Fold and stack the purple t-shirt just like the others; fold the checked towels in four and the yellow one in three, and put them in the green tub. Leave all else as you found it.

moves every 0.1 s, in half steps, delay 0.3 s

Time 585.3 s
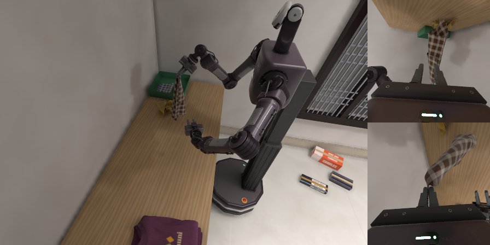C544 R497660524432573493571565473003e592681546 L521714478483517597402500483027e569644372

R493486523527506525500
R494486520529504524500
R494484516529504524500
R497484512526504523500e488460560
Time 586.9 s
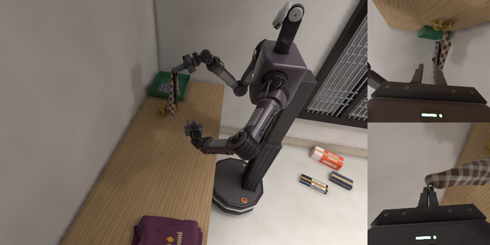C544 R493654530410543494542590514003e610690540 L521714478483517597402500483027e569644372

Re486488546
Re486486546
Re484484547
Re484480551
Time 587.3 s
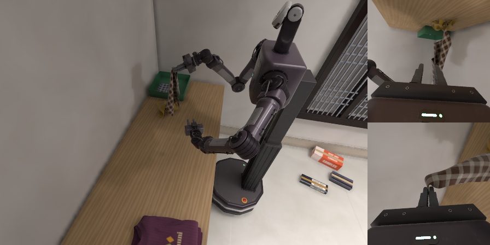C544 R493654530410543494542590514003e608689551 L521714478483517597402500483027e569644372

Re483476554
Re482470557
Re483466558
Re482460561
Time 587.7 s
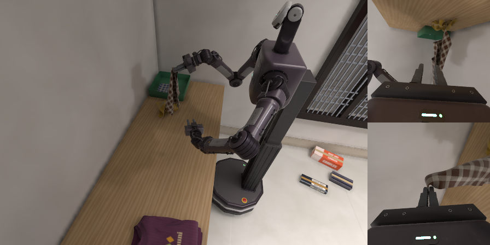C544 R493654530410543494542590514003e605685563 L521714478483517597402500483027e569644372

Re482454561
Re484448560
R504498500e485444559
R504498500e485440558
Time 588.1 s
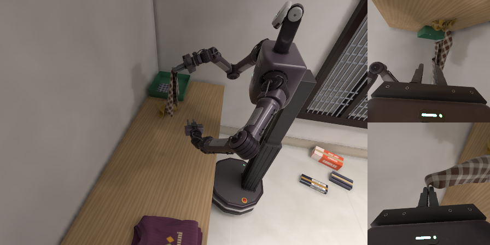C544 R493654530410543494542590514003e602676576 L521714478483517597402500483027e569644372

Re485436553
Re487434548
Re489432543
Re491430537
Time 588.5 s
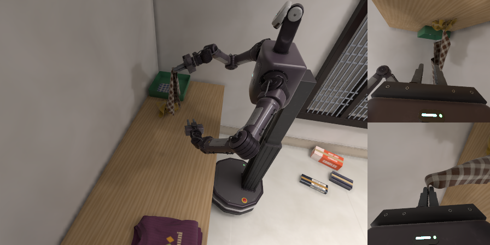C544 R493654530410543494542590514003e599663589 L521714478483517597402500483027e569644372

R505498498499488498500e501444530
R506496489496470495500
R508496483494460492500
R508494483494460492500
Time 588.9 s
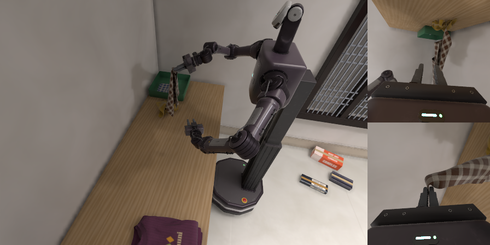C544 R493654530410543491542590515003e598649598 L521714478483517597402500483027e569644372

R509494481495462494500
R510494478496464495500
R512496477495464494500
R511496475495464494500
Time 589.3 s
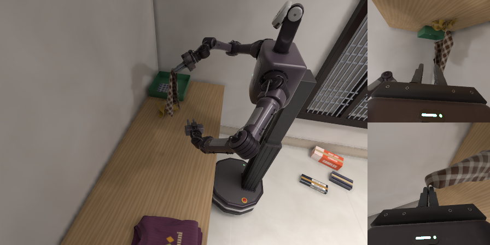C544 R494653526420548464542588523003e600646600 L521714479483518597402500483027e569644372

R513496474495462494500
R514496474497462493500
R515496471497464493500
R516496468495464494500
